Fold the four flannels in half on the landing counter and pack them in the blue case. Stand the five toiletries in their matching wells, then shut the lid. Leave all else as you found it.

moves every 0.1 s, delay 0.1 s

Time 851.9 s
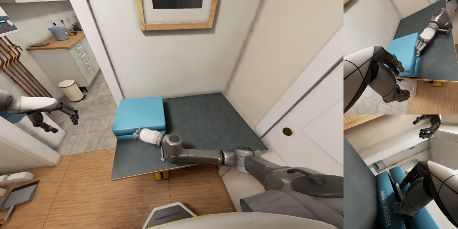C547 R452642343452565559419442498023t514523634i516579635m507547579r489544570e582628300 L393588318500600500429500429048t513481634i525417635m507417635r489417631e346524221 E488546

R501505500
R501505500
R500504500i500497501
R500504500
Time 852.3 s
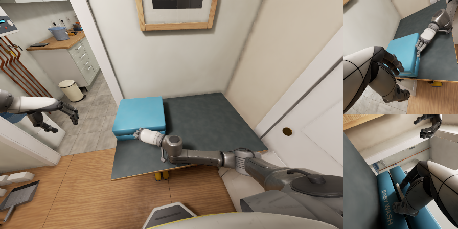C547 R453643343452564559419441498024t514523634i516579635m507547579r489544570e582629298 L393588319500600500429500429048t513481634i525417635m507417635r489417631e346524221 E488546

R501504500
R501505501i501496500
R501504501
hold
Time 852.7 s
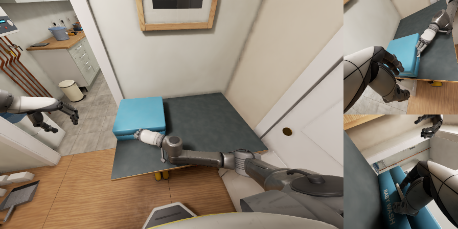C547 R452644343452564559419441497024t514523634i515579636m507546579r489544570e582630297 L393588319500600500429500429048t513481634i525417635m507417635r489417631e346524221 E488546

Ri501496499
Ri502495499
hold
R501502499t500499500i502496499
R503501496t499496500i501500499r500500501
R505499491t499492499i502504499m500500501e505496503
R508496485t498490500i501509500
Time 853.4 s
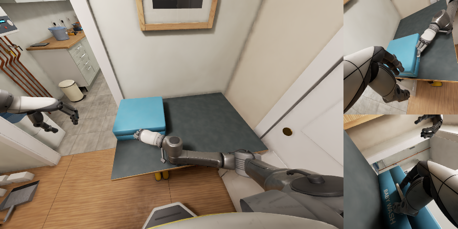C547 R453644342452564559419441498025t514522634i516580635m507547579r489544570e582630297 L393588318500600500429500429048t513481634i525417635m507417635r489417631e346524221 E488546

R510492481500500499500t498489500i501513500
R511489480500500498500t498489500i499513500
R510486483499500497500t498489499i499511500
R507481490496499494500t498489499i499510500
